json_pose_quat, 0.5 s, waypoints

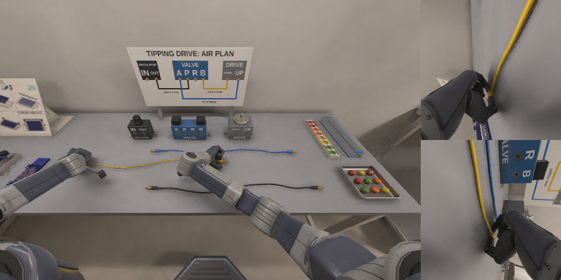R 534 -56 1, 2 -71 -70, 100 3 0, 2, tips 17 35 105, 18 60 107, 6 43 67, -9 40 59, -21 40 54. L 516 621 1, -2 72 -69, -100 -2 1, 2, tips 17 -35 106, 18 -60 107, 7 -44 67, -10 -40 60, -21 -40 54. Base. Head 0 46. Camera 113 1 588, 70 0 -72, 0 -100 0
{"right": {"position": [0.534, -0.056, 0.001], "rotation": [0.277, 0.643, 0.661, -0.272], "gripper": 0.002, "thumb": [0.017, 0.035, 0.105], "index": [0.018, 0.060, 0.107], "middle": [0.006, 0.043, 0.067], "ring": [-0.009, 0.040, 0.059], "little": [-0.021, 0.040, 0.054]}, "left": {"position": [0.516, 0.621, 0.001], "rotation": [0.270, -0.655, 0.646, 0.283], "gripper": 0.002, "thumb": [0.017, -0.035, 0.106], "index": [0.018, -0.060, 0.107], "middle": [0.007, -0.044, 0.067], "ring": [-0.010, -0.040, 0.060], "little": [-0.021, -0.040, 0.054]}, "base": [0.000, 0.000, 0.000], "head": [0.000, 0.799]}

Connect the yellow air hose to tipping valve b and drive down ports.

{"right": {"position": [0.532, -0.056, -0.003], "rotation": [0.274, 0.641, 0.662, -0.276], "gripper": 0.000, "thumb": [0.019, 0.052, 0.096], "index": [0.021, 0.043, 0.098], "middle": [0.006, 0.045, 0.063], "ring": [-0.010, 0.041, 0.057], "little": [-0.021, 0.041, 0.052]}, "left": {"position": [0.514, 0.621, -0.003], "rotation": [0.267, -0.655, 0.647, 0.285], "gripper": 0.000, "thumb": [0.019, -0.051, 0.096], "index": [0.021, -0.043, 0.098], "middle": [0.007, -0.045, 0.063], "ring": [-0.010, -0.042, 0.056], "little": [-0.021, -0.041, 0.052]}, "head": [-0.002, 0.798]}
